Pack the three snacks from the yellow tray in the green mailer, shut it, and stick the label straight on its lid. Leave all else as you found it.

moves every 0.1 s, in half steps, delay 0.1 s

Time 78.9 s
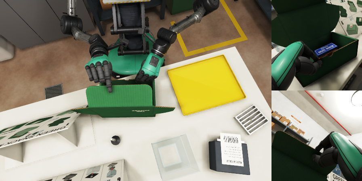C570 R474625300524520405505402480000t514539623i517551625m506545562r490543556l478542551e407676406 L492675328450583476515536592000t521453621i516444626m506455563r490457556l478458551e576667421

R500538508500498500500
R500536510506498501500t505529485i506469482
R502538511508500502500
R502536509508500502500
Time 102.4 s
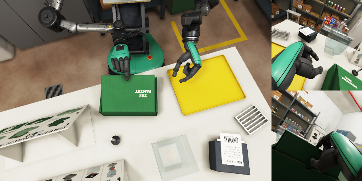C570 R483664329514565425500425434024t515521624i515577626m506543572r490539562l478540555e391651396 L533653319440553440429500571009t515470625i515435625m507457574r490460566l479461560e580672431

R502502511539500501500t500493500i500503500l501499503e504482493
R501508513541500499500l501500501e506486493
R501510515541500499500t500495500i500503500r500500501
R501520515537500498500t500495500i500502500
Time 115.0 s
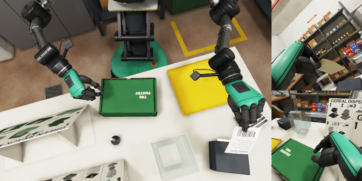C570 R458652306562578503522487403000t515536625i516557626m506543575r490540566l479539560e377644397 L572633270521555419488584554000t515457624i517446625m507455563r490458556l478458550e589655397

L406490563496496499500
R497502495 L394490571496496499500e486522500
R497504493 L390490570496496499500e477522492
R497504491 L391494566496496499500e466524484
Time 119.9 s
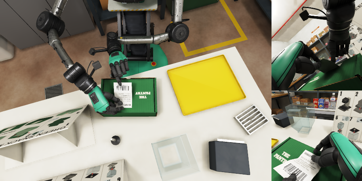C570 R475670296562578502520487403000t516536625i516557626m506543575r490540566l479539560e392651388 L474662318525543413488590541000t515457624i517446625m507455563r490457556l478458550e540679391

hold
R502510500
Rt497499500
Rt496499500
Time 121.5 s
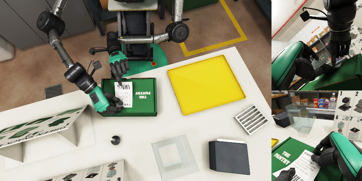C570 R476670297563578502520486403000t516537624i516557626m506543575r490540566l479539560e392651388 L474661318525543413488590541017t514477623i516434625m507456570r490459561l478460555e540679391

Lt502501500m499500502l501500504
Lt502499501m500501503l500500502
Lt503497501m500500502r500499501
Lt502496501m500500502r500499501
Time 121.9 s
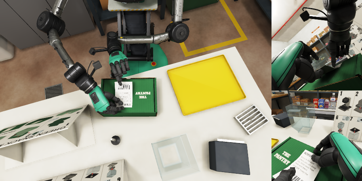C570 R476670297563578502520486403000t516537624i516557626m506543575r490540566l479539560e392651388 L474661318524543413488590541018t515478624i516433625m506457573r490461565l479461559e540679391

Rt493497500 Lt500495500
Lt499496500
Rt492497500
hold
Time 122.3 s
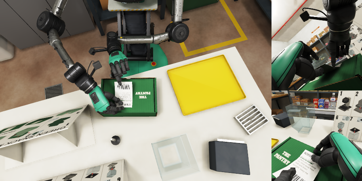C570 R476670297563578502520486403000t516537624i516557626m506543575r490540566l479539560e392651388 L474661318525543413488590541013t515473624i516433625m506457574r490460566l479461559e540679391

hold
hold
L500500502
L500500510
L498500522
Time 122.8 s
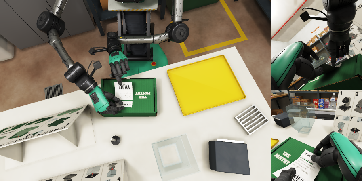C570 R476670297563578502520486403000t515537624i516557626m506543575r490540566l479539560e392651388 L474661318525543413488590541013t515473624i516433625m506457574r490460566l479461559e540679391

L498498536
L500492547e505506505
L520474548502502500500e524502502
R498508500 L546458537504504503500e544498502
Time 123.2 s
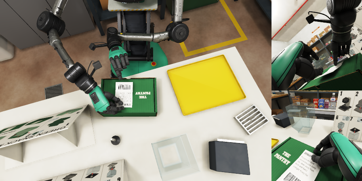C570 R476670297563578502520486403000t515537624i516557626m506543575r490540566l479539560e392651388 L474660327524543413488590541013t515473624i516433625m506457574r490460566l479461559e542680392

R498496500t492496501e496490499 L582456506509506506500e578492507
R497482506 L608464476515510509500e603484514
R499482540 L620468462516512511500e618476521
R502490571t501500500 L621470460516514511500e619468529
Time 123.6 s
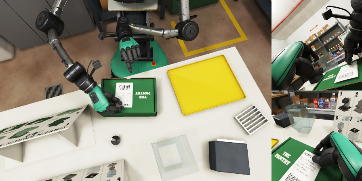C570 R475668298562578502520487403002t508533625i516557626m506543575r490540566l479539560e389649389 L491652327517550415486586549013t515473624i516433625m506457574r490460566l479461559e562678395

R500510561t506503500 L618466462514514511500e617458537
R499522528t507503500 L616466465512512510500e611450542
R499526504 L597474470510510510500e590452540
R500522498 L571482478509508508500e564460531
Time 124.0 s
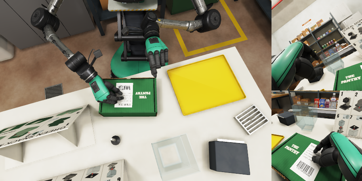C570 R475670308562578502520486403000t515536625i516557626m506543575r490540566l479539560e384651393 L514646320505559420485580558013t515473624i516433625m506457574r490460566l479461559e584668403

L537490488e533476518
R500514500t497500499
L501500496
R502508498t495498500
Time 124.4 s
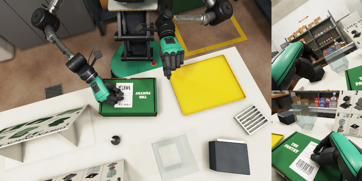C570 R475671308563578502520486403000t519538624i516557626m506543575r490540566l479539560e384651393 L521644318501562421485578561013t515473624i516433625m506457574r490460566l479461559e588665405

R502494498t494498500
R501478492t493498500
R501474460t494498500
R500484433t500499501
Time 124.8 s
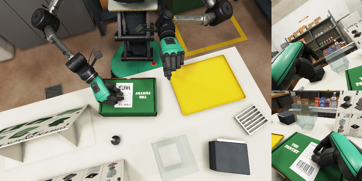C570 R475669306562578503520487403000t513536624i516557626m506543575r490540566l479539560e386650391 L521644317501562421485578561013t515473624i516433625m506457574r490460566l479461559e588665405

R501506445t503500501
R500522476t503501500
R498524498
R498518502
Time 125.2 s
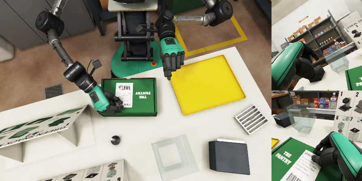C570 R476670297562578503521487403000t516536624i516557626m506543575r490540566l479539560e391651388 L521644317501562421485578561013t515473624i516433625m506457574r490460566l479461559e588665405

hold
R500510498t497498501
R502494498t496497501
R503480505t495497501
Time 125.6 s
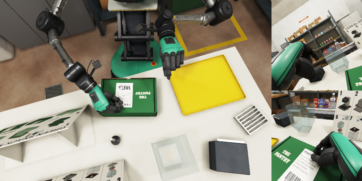C570 R475670297562578502520486403000t518538624i516557626m506543575r490540566l479539560e391651388 L521644318501562421485578561013t515473624i516433625m506457574r490460566l479461559e588665405

R501476539e471488515
R499482575t500499500
R499494597t501500500
R500504593
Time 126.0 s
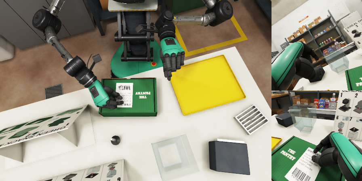C570 R475667310562578502520486403000t514535625i516557626m506543575r490540566l479539560e383650394 L521644318501562421485578561013t515473624i516433625m506457574r490460566l479461559e588665405

R502518559t501501500
R502528523
R502528502
R498518500
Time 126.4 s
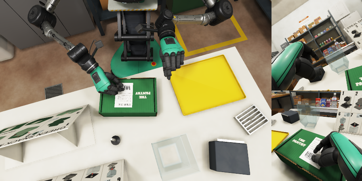C570 R476671317563578502520486403000t517537625i516557626m506543575r490540566l479539560e379652398 L521644318501562421485578561013t515473624i516433625m506457574r490460566l479461559e588665405

hold
R500512500t497498500 L500500500
R502512498t495497500
Rt494497500
Rt494497501
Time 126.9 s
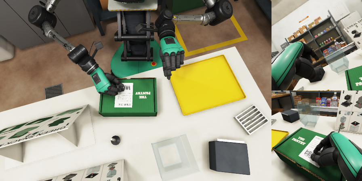C570 R475671317563578502520486403000t518538624i516557626m506543575r490540566l479539560e379652398 L521644318501562421485578561013t515473624i516433625m506457574r490460566l479461559e588665405

R502510500500500502500t493497501
Rt492496501
hold
R500512498t492495501
Rt492495501
Rt491494501 L501502496
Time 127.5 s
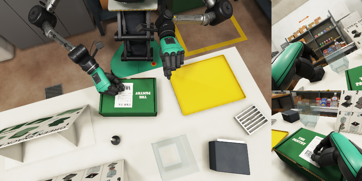C570 R475671317563578502520486403000t517538624i516557626m506543575r490540566l479539560e379652398 L521644318501562421485578561013t515473624i516433625m506457574r490460566l479461559e588665405

L501504494
Rt490494500
hold
Rt490494500
Rt490494501
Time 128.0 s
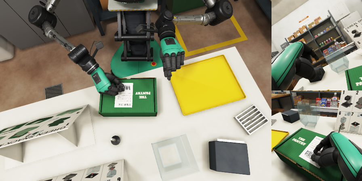C570 R476671317563578502520486403000t516537624i516557626m506543575r490540566l479539560e379652398 L521644317501562421485578561013t515473624i516433625m506457574r490460566l479461559e588665406

R498508500
R498498500t489494501
R496478501t489492501i499502500
R487456506500502500500t491492500
R469440517500506498500t499493500i499505500
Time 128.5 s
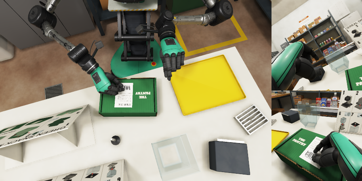C570 R475668318562578502520487403004t507532625i516558626m506543575r490540566l479539560e378650398 L521644317501562421485578561013t515473624i516433625m506457574r490460566l479461559e588665405

R441440534501510496500t507498500i500505500e450468540
R421446545501512494500t508501500e436464562
R413448548501514494500t506498500i499507500
R414448548501514494500t503499500i499504500
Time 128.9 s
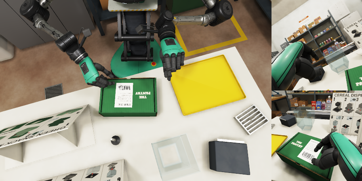C570 R463657324564576497512486402009t513529625i516563626m506544575r490540566l479539560e367644409 L521644317501562421485578561013t515473624i516433625m506457574r490460566l479461559e588665405

R416450548501514496500t501493500i499508500
R428456542501512496500t501498500i500502500
R444466531501510496500t500493500i500507500
R466480518
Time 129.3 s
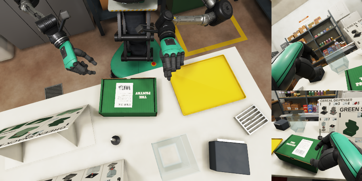C570 R446647333566574490501486401018t515524625i515570626m506544575r490540566l479539560e358636425 L521644317501562421485578561013t515473624i516433625m506457574r490460566l479461559e588665405

R486492508
L500500500
R500500500500500500500
hold
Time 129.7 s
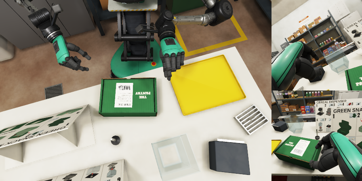C570 R444646334567574490500486401024t515520625i515574626m506544575r490540566l479539560e358635427 L521644317501562421485578561013t515473624i516433625m506457574r490460566l479461559e588665405

hold
R500500500
hold
hold
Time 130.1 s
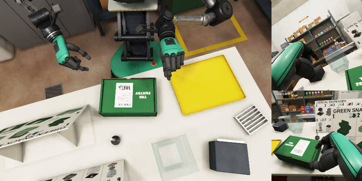C570 R444646334567574490500486401024t515520625i515574626m506544575r490540566l479539560e358635427 L521644317501562421485578561013t515473624i516433625m506457574r490460566l479461559e588665405

hold
hold
hold
hold
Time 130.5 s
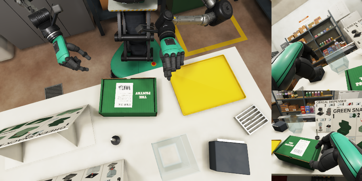C570 R444646334567574490500486401024t515520625i515574626m506544575r490540566l479539560e358635427 L521644317501562421485578561013t515473624i516433625m506457574r490460566l479461559e588665405

hold
hold
hold
hold
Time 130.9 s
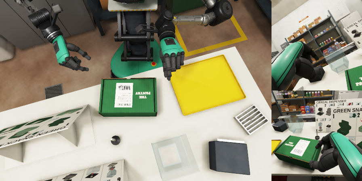C570 R444646334567574490500486401024t515520625i515574626m506544575r490540566l479539560e358635427 L521644317501562421485578561013t515473624i516433625m506457574r490460566l479461559e588665405

done
